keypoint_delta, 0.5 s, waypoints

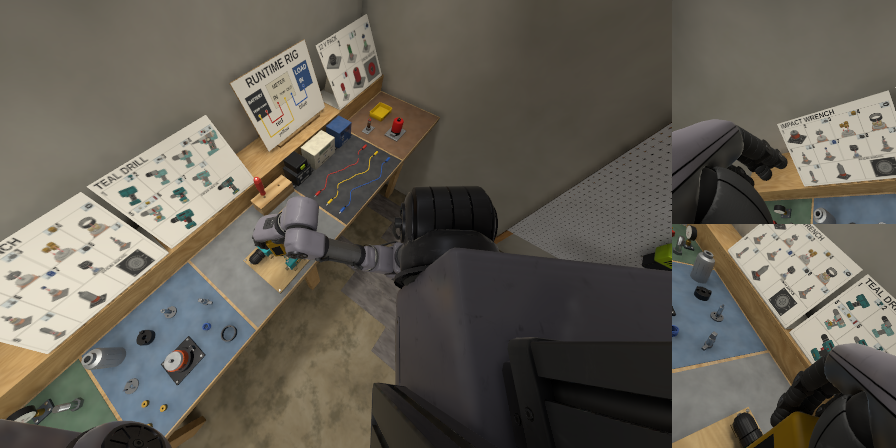R -191 634 257, -4 100 1, -99 -4 14, 32, tips -4 22 121, 22 66 124, 5 74 126, -14 80 122, -32 66 109. L -451 225 42, 0 100 0, 99 0 -12, 96, tips 15 12 123, 26 -105 124, 5 -106 125, -16 -106 122, -40 -102 103. Base. Head -83 62. Camera 1723, 0 89 46, 100 0 0

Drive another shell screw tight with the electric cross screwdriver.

R500505499485499504515500499t514541485i498480492m500484495r501493499l500500500 L500500500
